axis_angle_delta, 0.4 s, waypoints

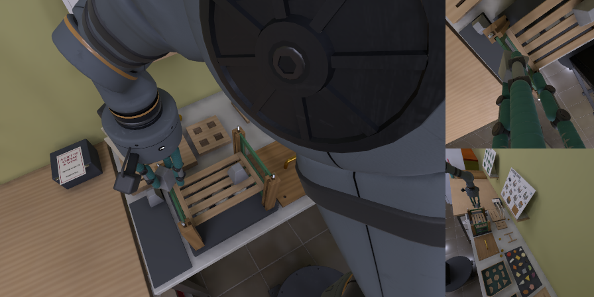R 462 301 248, 7 6 -100, 15 -99 -5, 40. Base. Camera 192 273 670, 53 -19 -82, -46 -89 -9

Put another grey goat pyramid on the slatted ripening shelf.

position: -1.0 -4.5 -4.8; rotation: -0.01 0.01 1.00 43.1; gripper: 3.7
